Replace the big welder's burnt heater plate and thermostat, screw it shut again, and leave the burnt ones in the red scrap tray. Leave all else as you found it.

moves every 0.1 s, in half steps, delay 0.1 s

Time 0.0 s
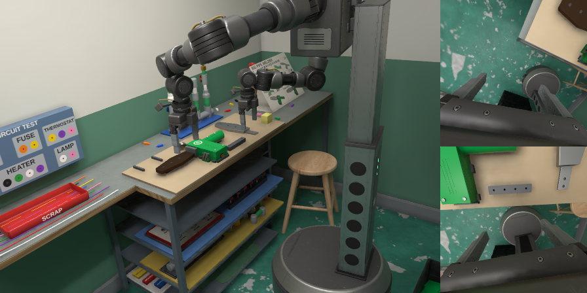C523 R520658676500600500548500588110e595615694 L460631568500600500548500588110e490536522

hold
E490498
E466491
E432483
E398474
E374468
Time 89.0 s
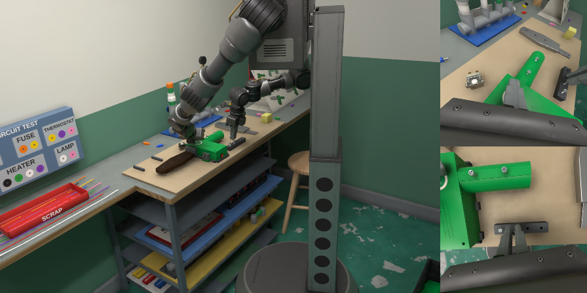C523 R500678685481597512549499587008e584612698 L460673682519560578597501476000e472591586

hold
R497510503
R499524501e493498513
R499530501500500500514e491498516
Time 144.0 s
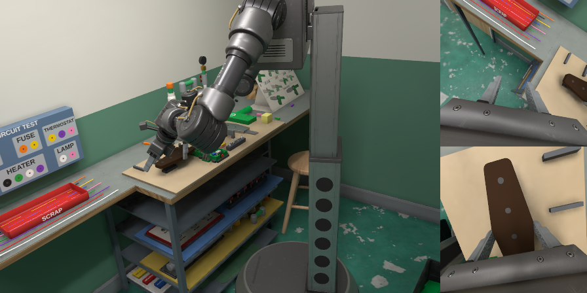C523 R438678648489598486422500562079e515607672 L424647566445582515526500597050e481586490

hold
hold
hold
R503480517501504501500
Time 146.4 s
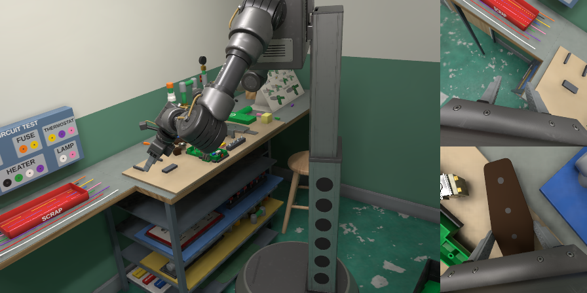C523 R454688717484599494465500594079e531610697 L424647566445582515526500597050e481586490

hold
R500498500
R500502500501500501513
hold
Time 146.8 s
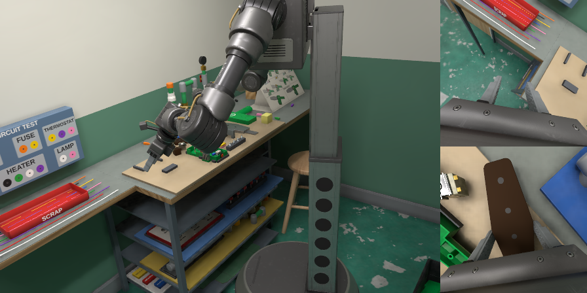C523 R454688717484599494465500594079e531610697 L424647566445582515526500597050e481586490

hold
R501502499
R500484497
R500454497
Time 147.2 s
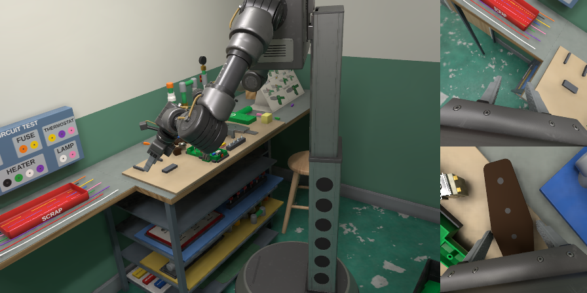C523 R454688717483598494465499594092e531610697 L424647566445582515526500597050e481586490

R507424501500504500506
R522408509500512500500
R548426522499526499500
R578458537499546499500
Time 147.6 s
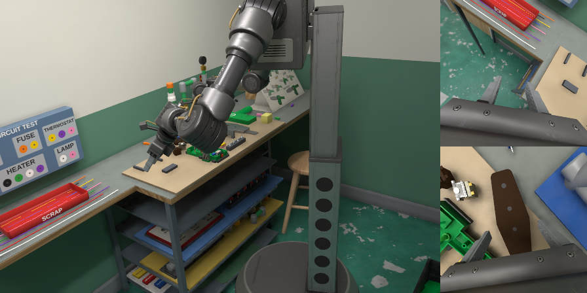C523 R455676717483598495467499594098e532612692 L424647566445582515526500597050e481586490

R599490546499558499500
R611502551500566500500
R611502551500566500500
R609500550500566500500
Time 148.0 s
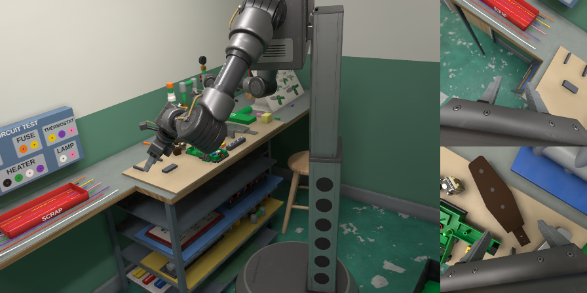C523 R471671725482598500499500600098e540616682 L424647566445582515526500597050e481586490

R608500548500564500500
R605502549501564499500
R599502546501558499500
R586502539500550500500
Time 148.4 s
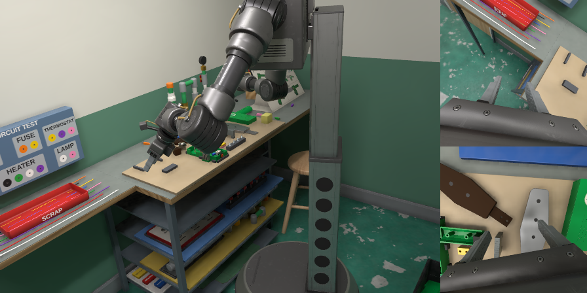C523 R489671733483598506536501593098e550618675 L424647566445582515526500597050e481586490

R559500528500536500500
R530500514
hold
hold
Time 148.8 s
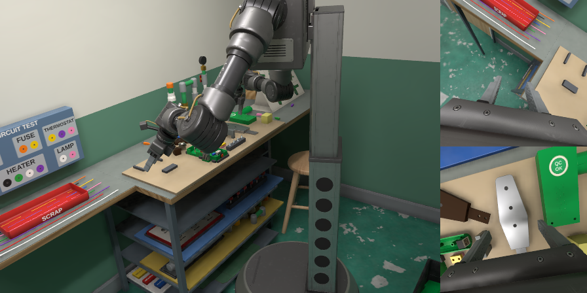C523 R504671740486598511563500578098e555619673 L424647566444582515526500597050e481586490

hold
R497524500
R494548500499498499500
R494564500
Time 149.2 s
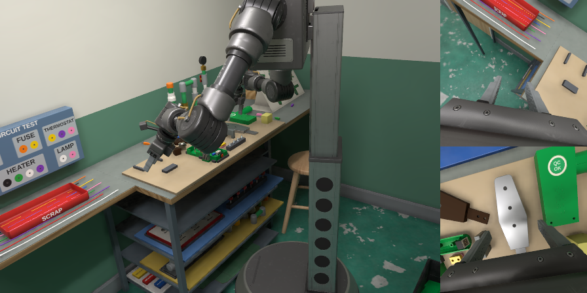C523 R504672740486598511563500578098e556619674 L424647566445582515526500597050e481586490

R497562500
R500560500
R500550500
R500532500
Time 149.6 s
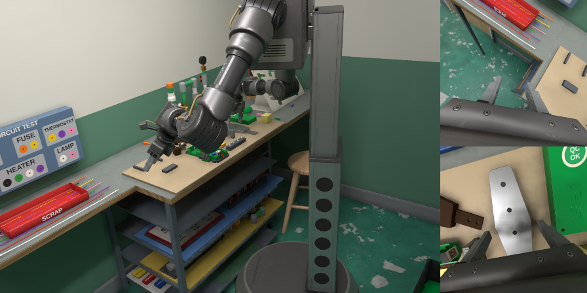C523 R503684740487599510562500578098e563618681 L424647566445582515526500597050e481586490

hold
R500502500
hold
R500502500500500500460
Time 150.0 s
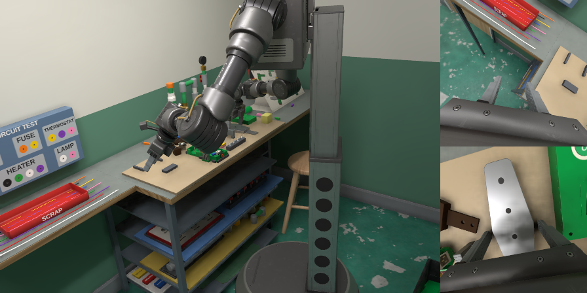C523 R503688740486599511562500578098e564618683 L424647566445582515526500597050e481586490

R500502500500500500460
R500502500500500500460
R501502501500500500460
R501502501500500500490
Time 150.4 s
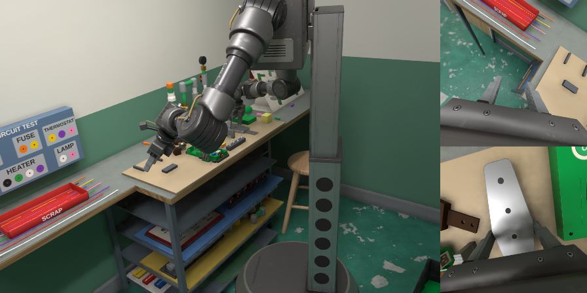C523 R503688740486598511562500578079e564618682 L424647566445582515526500597050e481586490

R501502501500500500490
R501502501500500500490
hold
hold
hold
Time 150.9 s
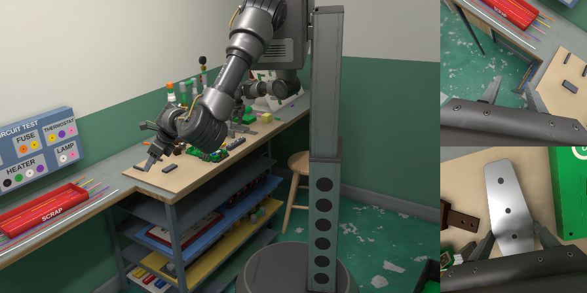C523 R503688740486598511562500578079e564618682 L424647566445582515526500597050e481586490

hold
R500472500
R499440499500498500500
R485410486501492501500
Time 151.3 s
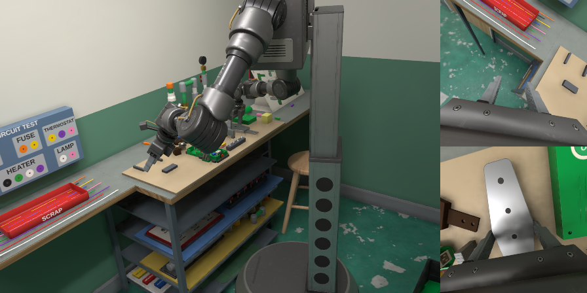C523 R504686740487599510562500578079e564618682 L424647566445582515526500597050e481586490

R473406464501482501500
R452432434501468501500 L500500497
R436464413500458500500
R427490399500452500500
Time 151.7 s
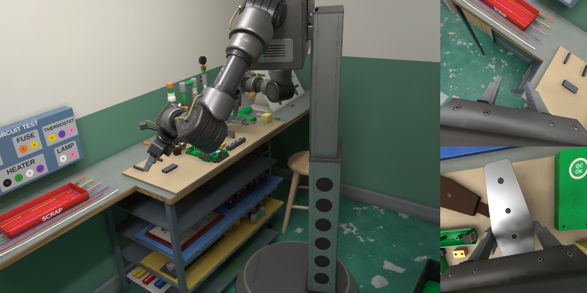C523 R498672732485598509550500586079e556619672 L424647566445582515526500597050e481586490

R427496399500450500500
R427498399500450500500
R427496397499450501500
R425496395500450503500
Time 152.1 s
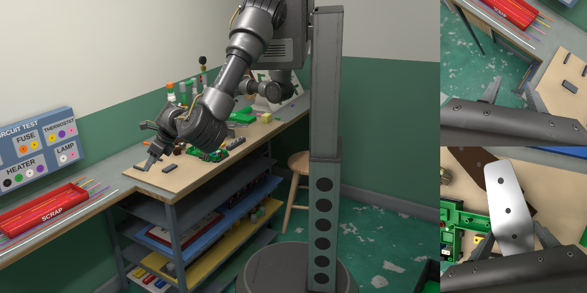C523 R484672713484599504521500598079e555619670 L424647567445582514526500597050e481586490

R424496394500450503500
R424496397501450501500
R426496398499450501500
R427496399499450501500
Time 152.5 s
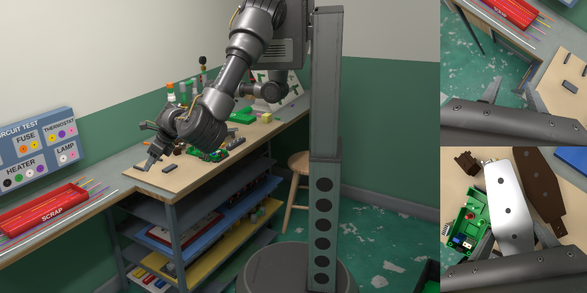C523 R470672694483599499489500599079e551618671 L424647566445582515526500597050e481586490

R428496398499450501500
R427494397500450500500
R428494398499450501500
R427494399499450501500
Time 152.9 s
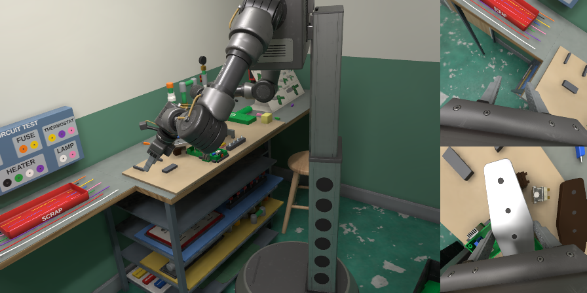C523 R457672675485599493457500590079e540617672 L424647566445582515526500597050e481586490

R428494398499450501500
R428494398499450501500
R433498402499454501500
R448514427499466501500
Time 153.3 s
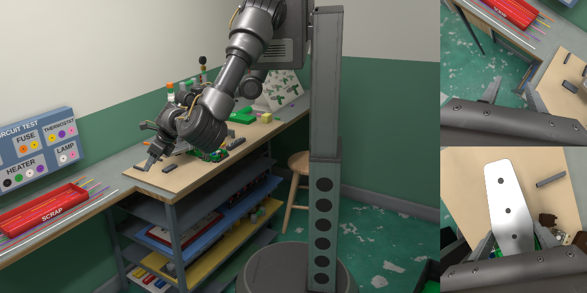C523 R444673656488599488430500572079e525612672 L424647566445582514526500597050e481586490

R467528453499478501500
R485526481
hold
hold
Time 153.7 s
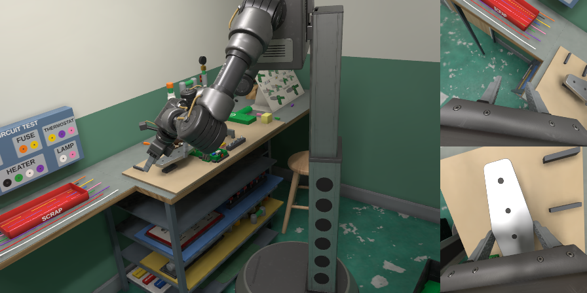C523 R438677647490599487421500562079e514607673 L424647566445582515526500597050e481586490

hold
hold
R500500500
R500504500501500501500
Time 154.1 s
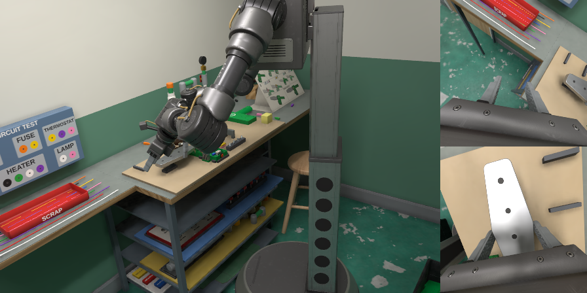C523 R438677647490599486422500562079e514607673 L424647566445582515526500597050e481586490

R501510501
R501512501
hold
R500502500
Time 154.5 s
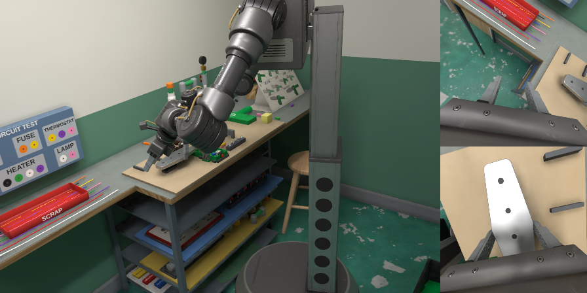C523 R438680648489599487421499562079e513606674 L424647566445582515526500597050e481586490

hold
hold
hold
R500506500
R501516499497500500500
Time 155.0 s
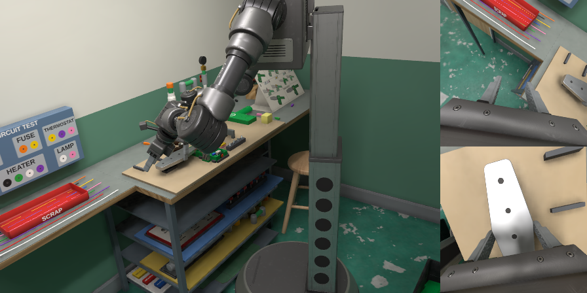C523 R438680648489599487422499562079e513606674 L424647566445582515526500597050e481586490

R501524499
R500524500496500502500
R500514500
hold
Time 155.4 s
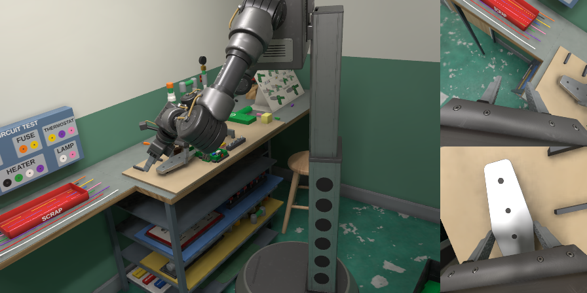C523 R438685647489598486421500562079e512606674 L424647566445582515526500597050e481586490

hold
R501502499500500500513
hold
hold
hold
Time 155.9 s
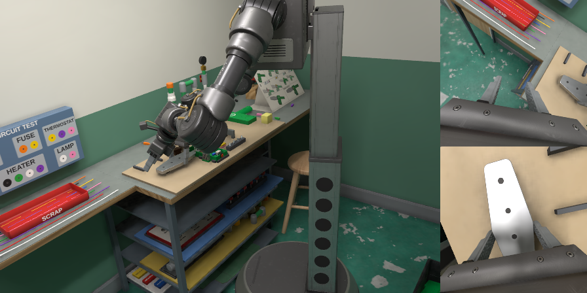C523 R438685648489598485422500562080e512605675 L424647566445582515526500597050e481586490

R500496500
R500468500
R503438503500502500460
R516424512503516500460
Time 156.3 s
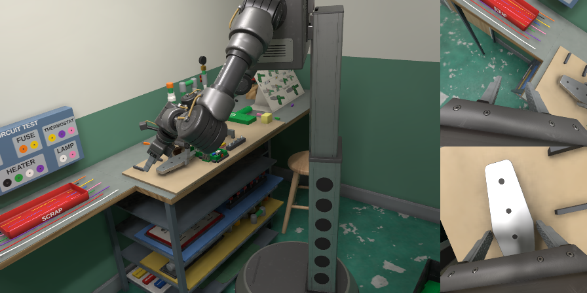C523 R438684647489598485421500562092e512606674 L424647566445582515526500597050e481586490

R534434528504532498460
R558460549505554494470
R574482564504568493500
R585500571505578491500
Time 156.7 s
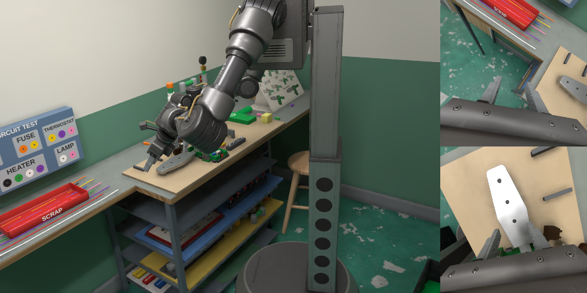C523 R443671652487599489434500575052e522611671 L424647566445582515526500597050e481586490

R586502572505580491500
R587502570504580490500
R587502568501578490500
R587502568500578492500
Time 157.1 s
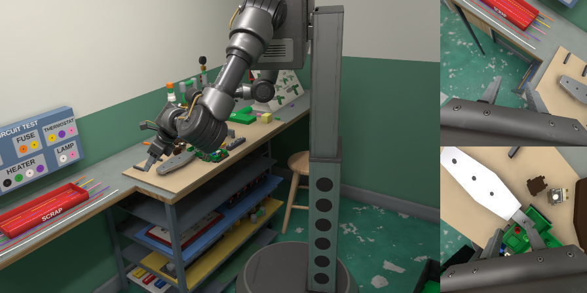C523 R459671665490599498478500598048e539617671 L424647566445582515526500597050e481586490

R587502568500580492500
R587502568498580490500
R582502565498576490500
R573502557497568492500
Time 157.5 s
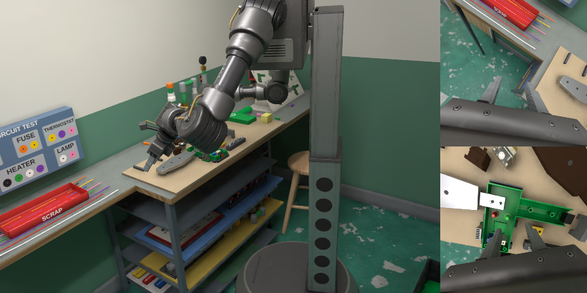C523 R475672678495600501529501596048e554619670 L424647566445582515526500597050e481586490

R558500546497556494500
R538500527498534496500
hold
hold
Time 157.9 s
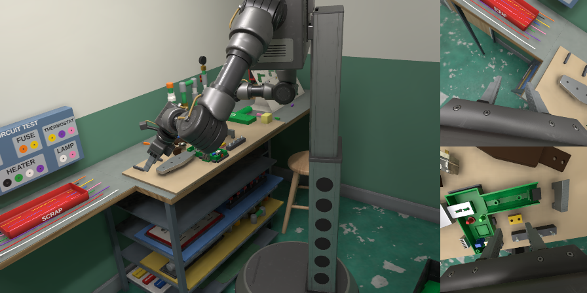C523 R487672686499600499563501578048e561619667 L424647566445582515526500597050e481586490

hold
hold
hold
R499522501
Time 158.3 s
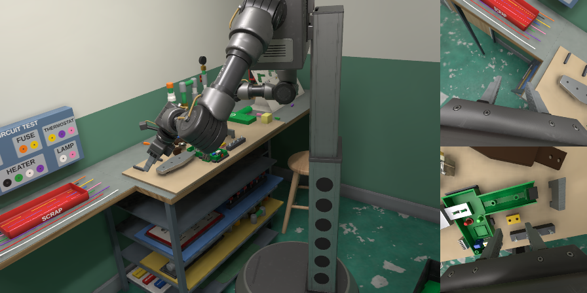C523 R487672687500600500563500578048e562619668 L424647566445582515526500597050e481586490

R499546501
R499562501
R499560501
R500556500
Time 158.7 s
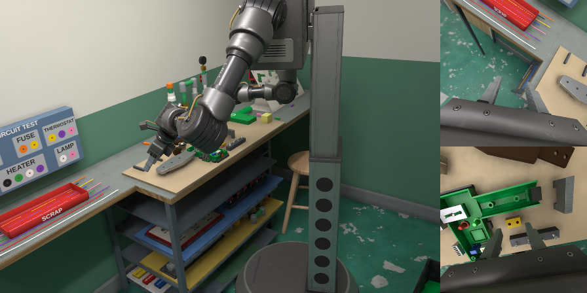C523 R487679687500600500563500578048e562619670 L424647566445582515526500597050e481586490

R500548500
R501532499
hold
hold
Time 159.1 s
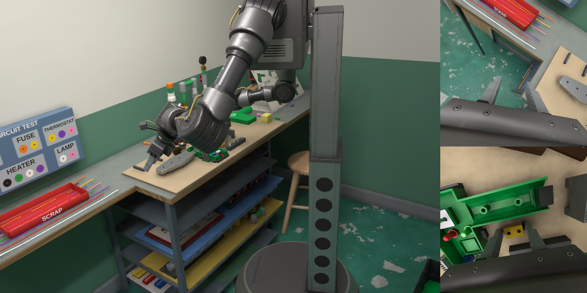C523 R486688687500600500563500578048e561619673 L424647566445582515526500597050e481586490

hold
R500500500500498500460
R500500500500498500460
R500500500500500500460
R500498500500500500463
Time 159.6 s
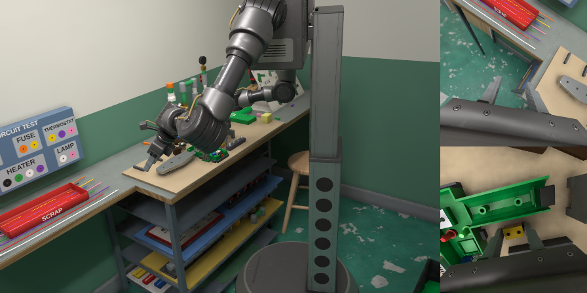C523 R487688687500600500562500578037e561619674 L424647566445582515526500597050e481586490

hold
R500500500500500500500
hold
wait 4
R500466500
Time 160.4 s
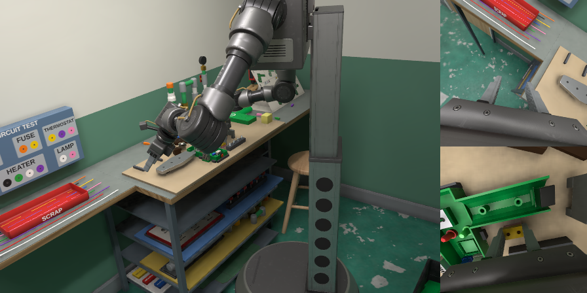C523 R486688687500600500563500578035e561619674 L424647566445582515526500597050e481586490

R496434499
R478412488
R457418476
R425446460
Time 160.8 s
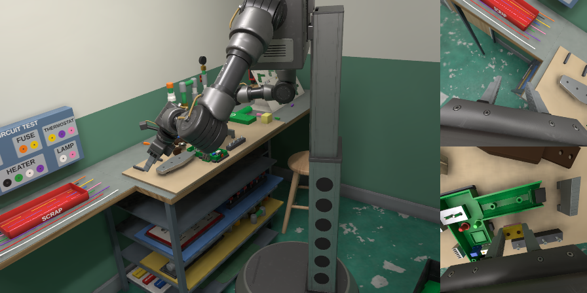C523 R484677686500600500563500578035e561619670 L424647566444582515526500597050e481586490

R402478450
R389498443500498500500
R392504443
R418520456
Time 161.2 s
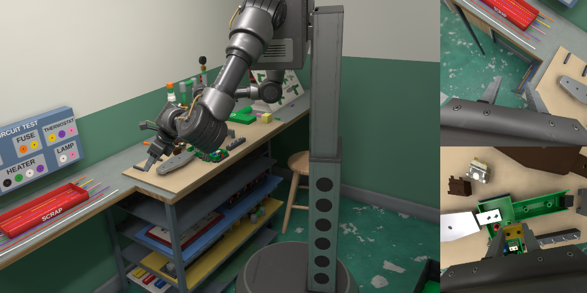C523 R466672677500600500562499578035e546618672 L424647566445582515526500597050e481586490

R448534471
R477530487
hold
hold
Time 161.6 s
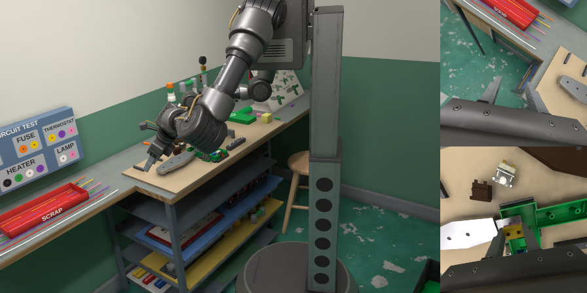C523 R457677671500600500562500578035e534615672 L424647566445582515526500597050e481586490

hold
hold
R500506503
R502512504
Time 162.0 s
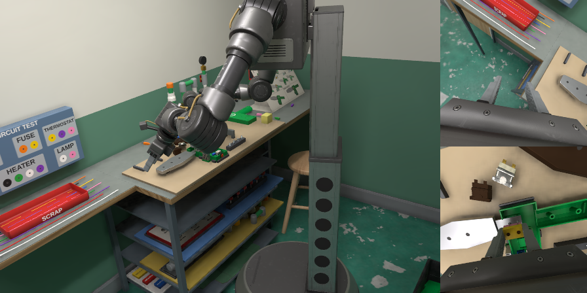C523 R457677671500600500562500578035e534615672 L424647566445582515526500597050e481586490

R502518504
R501518501
hold
R500504500
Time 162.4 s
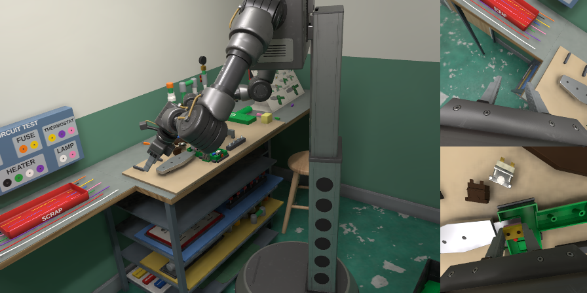C523 R457680672500600500562500578035e534615673 L424647566445582515526500597050e481586490

hold
hold
R500510500
R501522501
R501526501
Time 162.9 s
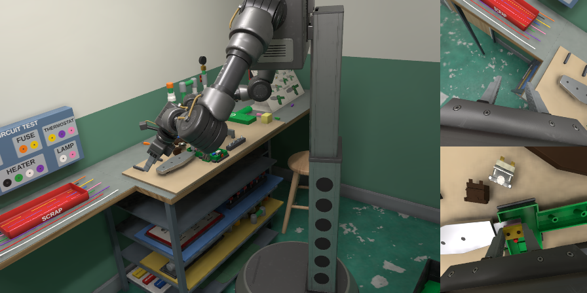C523 R457681672500600500562500579035e534615673 L424647566445582515526500597050e481586490

R500524500
R500520500e490496510
R500528500
R501528501499500499500
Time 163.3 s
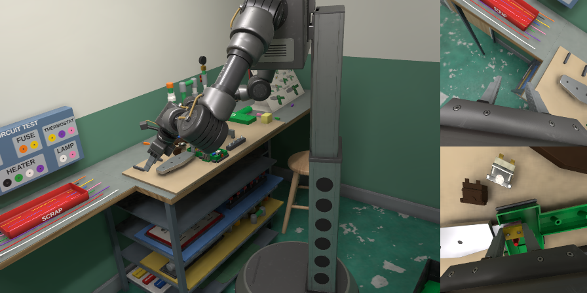C523 R457683672499600500562500579035e533615674 L424647566444582515526500597050e481585490

R503528500
hold
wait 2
R503514500
R503502500499500499513
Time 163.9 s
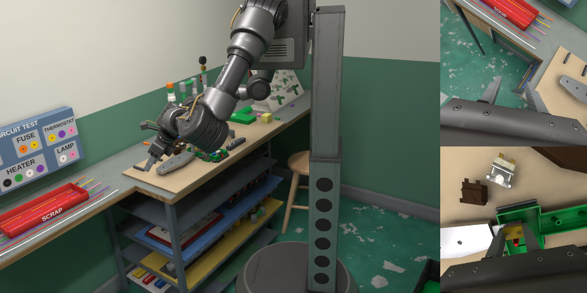C523 R457684672500600500562500579035e532614675 L425647566444582515526500597050e481585490

R503500500
hold
hold
R500492500
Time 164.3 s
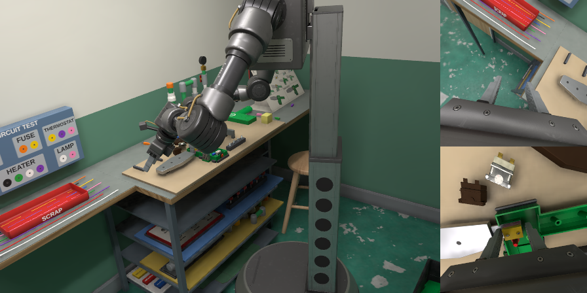C523 R457684672500600500562500579048e533615674 L424648566445582515526500597050e481586490

R499466499
R502440504501500501477
R519432523503500503500
R544446547504500504500
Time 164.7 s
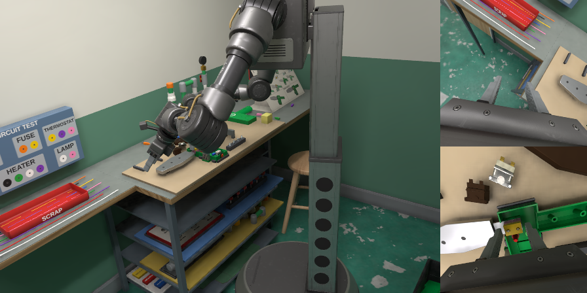C523 R457679672500600500562500579048e534615673 L424647566445582515526500597050e481585490

R565472568506502505500
R575490581506502508500
R580500588507502510500
R580502588507500510500
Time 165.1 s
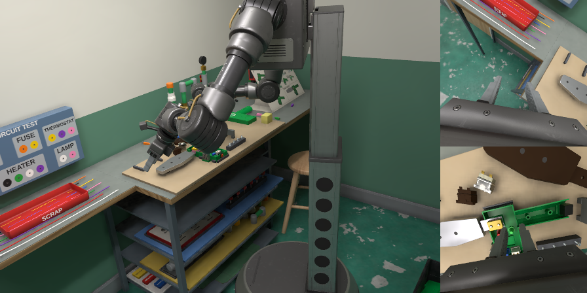C523 R467671683496600503562500578025e546618674 L424647566445582515526500597050e481585490

R578502586509500508500
R580500585509500508500
R577500585509502508500
R577500582507502510500
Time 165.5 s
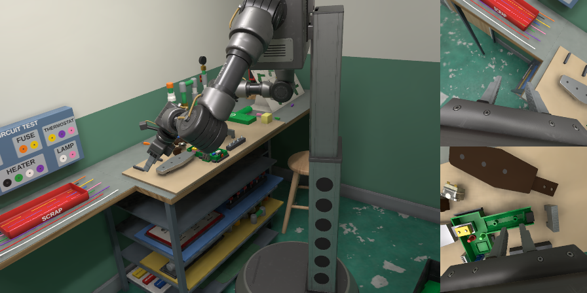C523 R482671699490599508562500578025e562619675 L424647566445582515526500597050e481585490

R566500573506500508500
R555500559507500507500
R532500536
R515500516
